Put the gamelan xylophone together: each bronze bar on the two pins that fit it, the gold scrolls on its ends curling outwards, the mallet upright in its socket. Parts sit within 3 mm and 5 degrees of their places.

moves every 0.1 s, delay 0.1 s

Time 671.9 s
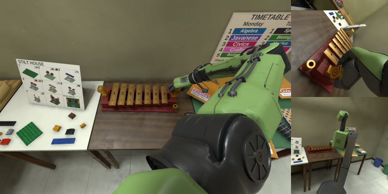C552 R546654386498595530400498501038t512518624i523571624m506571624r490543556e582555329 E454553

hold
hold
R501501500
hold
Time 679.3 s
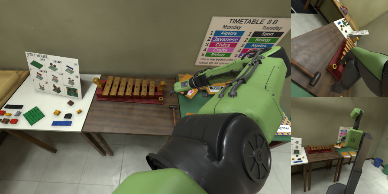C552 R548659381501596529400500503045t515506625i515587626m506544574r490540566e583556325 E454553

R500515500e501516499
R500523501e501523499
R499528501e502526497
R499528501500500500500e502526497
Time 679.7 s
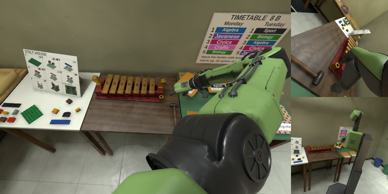C552 R548659380501595530400500504045t515506625i515587626m506544574r490540566e583555324 E454553

R499527501e502525498
R499525501e501523499
R499525502e500523500
R500525503e500523500
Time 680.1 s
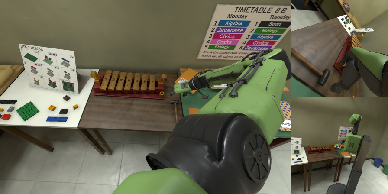C552 R548660380502595531400500504045t515506625i515587626m506544574r490540566e584556324 E454553

R500522502e499522501
R499516502e498517502
hold
hold
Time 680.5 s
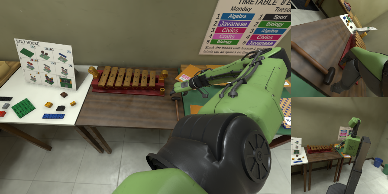C552 R547659381501595530400500504045t515506625i515587626m506544574r490540566e583556324 E454553

hold
hold
hold
R500501499
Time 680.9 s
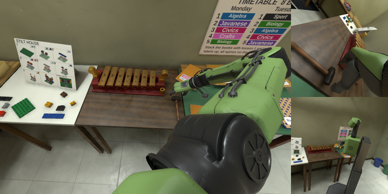C552 R548659381501595530400500504045t515506625i515587626m506544574r490540566e583556325 E454553

R500506499e501506499
R500513500e500514499
R500520501e500520500
R500522501e500523500
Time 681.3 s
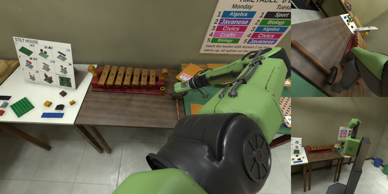C552 R548659381501595530400500504045t515506625i515587626m506544574r490540566e583556325 E454553

R500520501e500520500
R499512500e500512500
hold
hold
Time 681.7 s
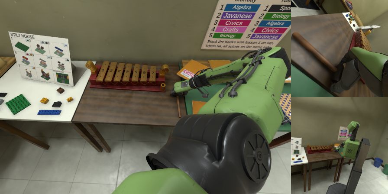C552 R547659381501596530400500504045t515506625i515587626m506544574r490540566e583556324 E454553

R500499499
hold
hold
Rt500503500i500496500
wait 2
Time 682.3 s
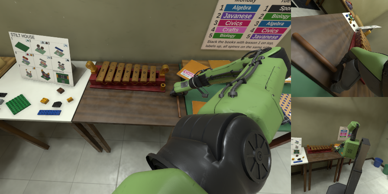C552 R547659381501596530400500504042t515507625i515585626m506544574r490540566e583556325 E454553

Rt500502500i500496500
Rt500502500i500496500
Ri500496500
Rt500502500i500495500
Rt500503500i500495500
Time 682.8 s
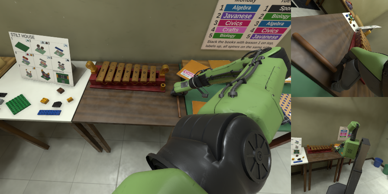C552 R548659381501596530400500504037t514510625i515580626m506544574r490540566e583556325 E454553

Rt500498500i500499500
Rt501503499i501496499m500500499r500500499
Rt501505499i501495499m500500497r500500497
Rt500507499i500494499
Rt500507500i500494500m500500497r500500497
Rm501500497r500500497
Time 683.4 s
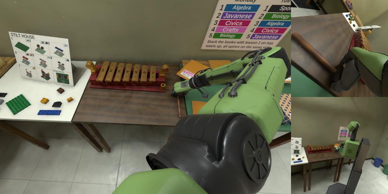C552 R548659381501596530400500504036t515510624i515578625m506544572r490540563e583556325 E454553

Rm501500497
Rm500500497r500501498
hold
hold
hold
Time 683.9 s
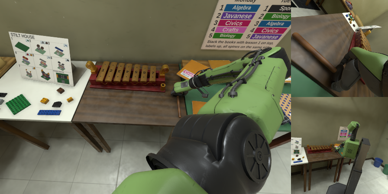C552 R547659381501596530400500504035t515511624i515578626m506544567r490541560e583556325 E454553

hold
R499499500
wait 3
R500498500
R500494500e501495499
R500489500e501489499
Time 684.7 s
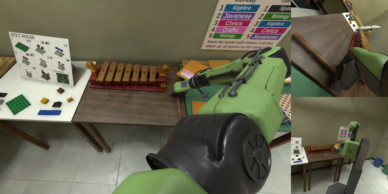C552 R547659381501596530400500504035t515511624i515578626m506544567r490541560e583557325 E454553

R500483499e500484499
R500477499e500479500
R500473499e499476501
R500471499e498475502
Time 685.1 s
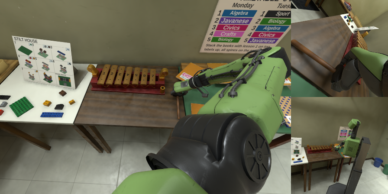C552 R547659381501596529400500503035t515511624i515578626m506544567r490541560e583558325 E454553

R500472499e499476502
R500474498e500477500
R500474498e500478500
R500475497e500478500
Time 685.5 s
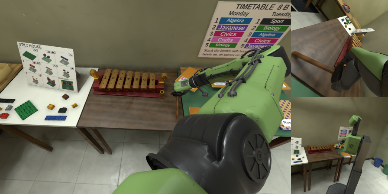C552 R547658381500596529400500503035t515511624i515578626m506544567r490541560e582557325 E454553

R500475498e500478500
R500474498e500478500
R500474498e500478500
R500474498e500478500
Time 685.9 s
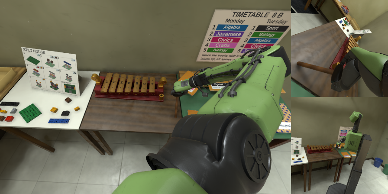C552 R547658381500596529400500503035t515511624i515578626m506544567r490541560e582557325 E454553

R500475498e500478500
R500475498e500478500
R500474498e500478500
R500475498e500478500
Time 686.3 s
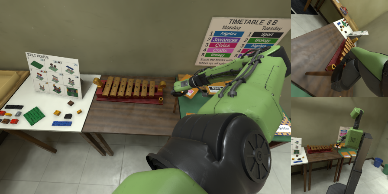C552 R547658381500596529400500503035t515511624i515578626m506544567r490541560e582557325 E454553

R501478498e501479499
R500483498e502482497
R500489498e502490498
hold
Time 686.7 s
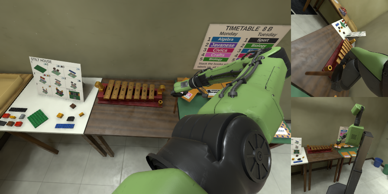C552 R547659381501595530400500504035t515511624i515578626m506544567r490541560e583557325 E454553

hold
R487497507504500500500
R474492513508500500500t499511499i501488498m500500499r500500499
R462487516512500500500t500518498i502481496r500501498
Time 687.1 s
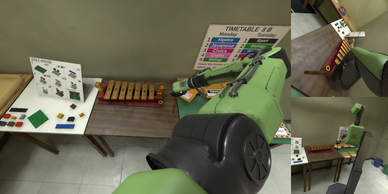C552 R544658382501594533400500504035t515511624i515578626m506544567r490541560e583557324 E454553

R458483516514500499500t500521497i502479495m500500497
R461484514516500499500t501523497i502479496r500501498
R468487511517501500500r500501498
R480493507514502501500m500501498
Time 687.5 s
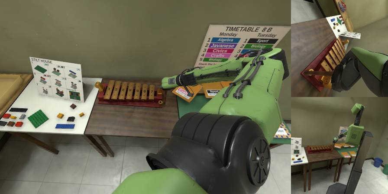C552 R528652390502585552400500504034t514511624i515576625m506544564r490542557e583557325 E454553

R489498505511501501500
hold
R498500501502500500500
hold
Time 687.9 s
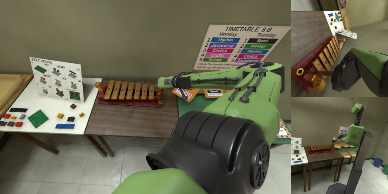C552 R524650392503578563400499506034t514512624i515577625m506545563r490543556e584565321 E454553

hold
R501499500499500500500
R502499500498501500500
hold
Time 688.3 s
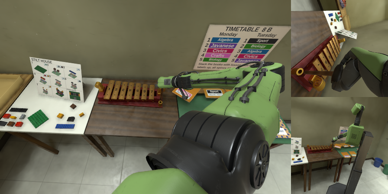C552 R524650392503578562400499506034t514512624i515577625m506545563r490543556e584565321 E454553

hold
hold
hold
R499500499
hold
